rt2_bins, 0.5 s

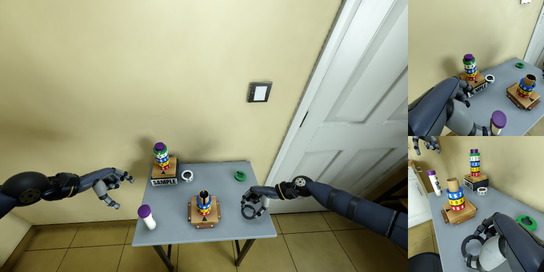R 415 -205 50, -41 48 -78, 76 66 1, 26, tips 15 18 124, 15 74 125, 6 45 63, -10 42 57, -22 42 51. L 423 242 216, -11 -49 -86, -98 21 1, 51, tips 15 -2 125, 15 -92 126, 6 -44 74, -10 -40 66, -22 -39 60. Base. Camera 135 -5 685, 76 -4 -64, -6 -100 0

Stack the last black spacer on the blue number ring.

0 131 152 153 133 131 58 226 129 133 128 129 124 127 128 128 127 128 129 128 127 128 128 128 128 128 128 128 128 120 128 128 128 128 128 128 128 128 128 128 128 128 128 128 128 128 128 128
